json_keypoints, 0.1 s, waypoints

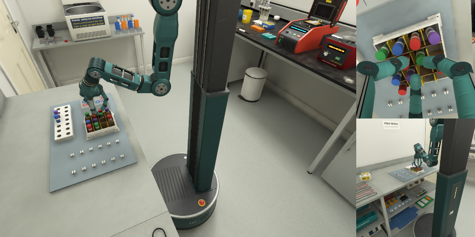R 413 -44 98, 0 -1 -100, -78 63 -1, 25, tips 0 -21 152, 18 10 152, -18 10 153. Base. Camera 238 793 705, -19 -73 -65, -97 25 0
{"arm": {"points": [412.9, -43.1, 217.8, 430.7, -58.0, 97.9, 395.6, -29.8, 97.6], "thumb": [0.0, -20.8, 152.2], "index": [17.9, 10.3, 152.4], "middle": [-18.1, 10.5, 152.6]}, "base": [0.0, 0.0, 0.000]}

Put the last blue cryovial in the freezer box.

{"arm": {"points": [502.7, -56.1, 217.8, 520.4, -71.0, 97.9, 485.2, -42.7, 97.7], "thumb": [0.0, -20.7, 152.2], "index": [18.0, 10.3, 152.4], "middle": [-17.9, 10.6, 152.5]}, "base": [0.0, 0.0, -0.001]}
